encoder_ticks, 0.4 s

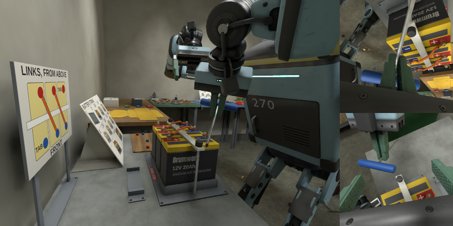R joints 123 43 -73 120 95 -62 12, 464 -41 374, 26 65 -71, 93 -37 0, 110. L joints 127 32 -92 94 128 -79 101, 462 55 284, -33 -42 -84, 68 -73 10, 5. Torso joints 395. Base. Camera 751 364 352, -44 -88 -19, -90 44 5
3444,2543,1219,3416,3130,1346,2184,110,3490,2409,997,3117,3503,1151,3197,5,395,0,0,2048

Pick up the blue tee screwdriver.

3444,2543,1219,3416,3130,1346,2184,110,3467,2430,1020,3095,3566,1254,3383,0,395,0,0,2048
